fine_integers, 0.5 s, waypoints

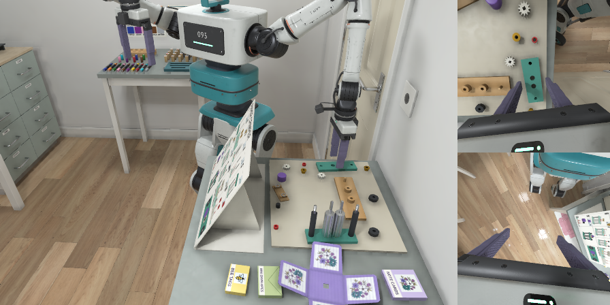R 355 -117 1167, 0 0 -100, 0 100 0, 128. L 52 537 845, 0 0 -100, -74 -67 0, 64. Base. Camera 1054 912 1539, -63 -56 -55, -65 76 -3
35451,-11686,116656,-3,31407,41,12800,5250,53740,84474,28685,-12806,29,6418,0,0,0

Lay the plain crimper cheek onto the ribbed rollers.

35455,-11674,116652,-3,31408,38,12800,5282,53961,82291,28690,-12784,41,6418,0,-2,-1
